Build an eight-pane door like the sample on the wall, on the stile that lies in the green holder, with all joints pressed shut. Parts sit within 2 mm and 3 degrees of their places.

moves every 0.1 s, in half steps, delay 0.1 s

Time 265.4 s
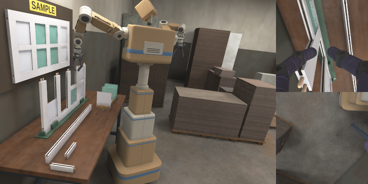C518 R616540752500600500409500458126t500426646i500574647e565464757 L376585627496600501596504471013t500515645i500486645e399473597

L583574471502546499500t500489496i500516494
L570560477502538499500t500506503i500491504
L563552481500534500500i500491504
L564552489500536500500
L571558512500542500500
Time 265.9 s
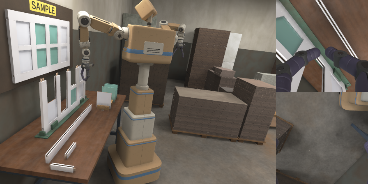C518 R616540752500600500409500458126t500426646i500574647e565464757 L395603621497600502579504438009t500514645i500488645e396480597

L581564538500548500500
L578554572500548500500
L569542598500544500500
L554526617498536501500
L544516625498528501500
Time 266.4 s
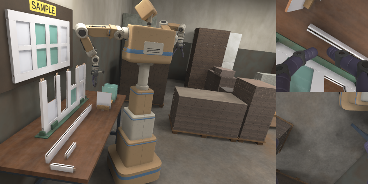C518 R616540752500600500409500458126t500426646i500574647e564464757 L413617638499600503548503412013t500515646i500486646e390501605

L537508629501524502500
L532506628501522502500e499582615
L530504629498522501500
L529502631498522501500
L531502631498522501500
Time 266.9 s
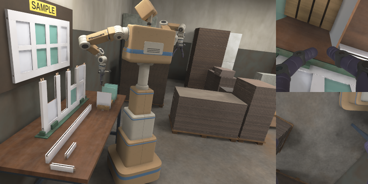C518 R616540752500600500409500458126t500426646i500574647e565464757 L421620672500600503528503404013t500515646i500486646e388524631

L531504631500522500500
L532504628501522502500
L532504626501522502500e548502625
L532502628500522500500e554490624
L529502629500520500500e564490614
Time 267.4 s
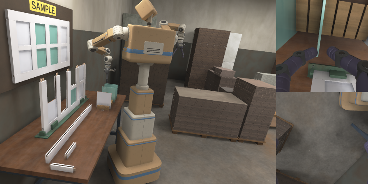C518 R616540752500600500409500458126t500426646i500574647e565464757 L429622706500600503508503400013t500515646i500486646e398532662

L527502617501520502500
L524500599502518501500
L517500570502512501500
L508500541502506501500
L503500518
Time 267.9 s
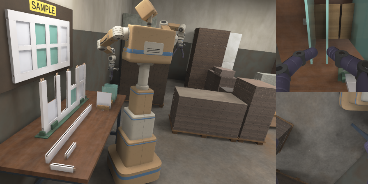C518 R617540752500600500409500458126t500426646i500574647e565464757 L435623732500600502493502400013t500515646i500486646e414529686

L501498504502502499500
hold
hold
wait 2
L499498496
L496498495
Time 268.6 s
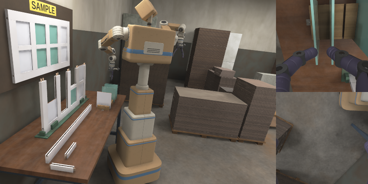C518 R616540752500600500409500458126t500426646i500574647e565464757 L436623734500600503492503400013t500515646i500486646e416529688

hold
hold
hold
L501506502
L500518508
L501538516
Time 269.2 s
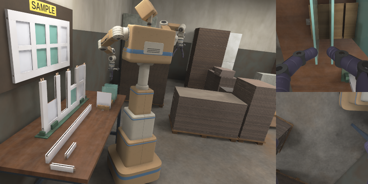C518 R616540752500600500409500458126t500426646i500574647e565464757 L435623734500600503492503400013t500515646i500486646e417529688

L501554518500498500500
L502560514
L501550504
L499538498
L499524496
